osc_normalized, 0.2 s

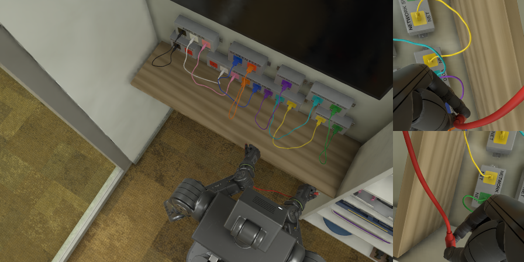R 389 -167 972, 43 -69 -58, 85 53 0, 1, tips 13 29 104, 14 48 106, 6 38 53, -8 35 48, -18 35 43. L 417 169 971, 43 70 -57, -85 53 0, 0, tips -2 -40 100, 15 -39 104, 5 -38 53, -9 -35 48, -18 -35 44. Base. Camera -33 19 2504, 25 24 -94, 53 -84 -7

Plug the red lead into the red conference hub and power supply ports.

[-0.001, -0.001, 0.002, 0.000, 0.000, 0.000, 1.00, 0.000, 0.000, 0.000, 0.000, 0.000, 0.000, 0.000, 0.000, 0.000, 0.000, 0.000, 0.000, 0.000, 0.000, 0.000, 0.000, 0.000, 0.000, 0.000, 0.000, 0.000, 1.00, 0.000, 0.000, 0.000, 0.000, 0.000, 0.000, 0.000, 0.000, 0.000, 0.000, 0.000, 0.000, 0.000, 0.000, 0.000, 0.000, 0.000, 0.000]
